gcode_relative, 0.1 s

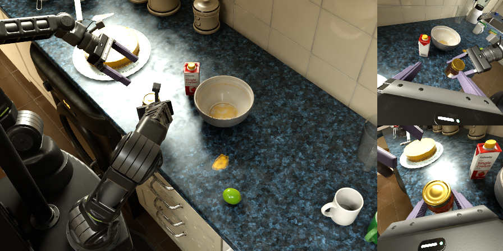R 460 85 85, 31 66 -68, 91 -43 0, 69. L 462 192 188, 48 -58 -66, -73 -68 6, 110. Camera -67 -825 1281, 37 50 -78, 76 -64 -5

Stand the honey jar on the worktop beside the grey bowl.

T1 G91 G1 X1.5 Y-15.9 Z1.5 A-0.1 B0.1 C-1.8 S58.9
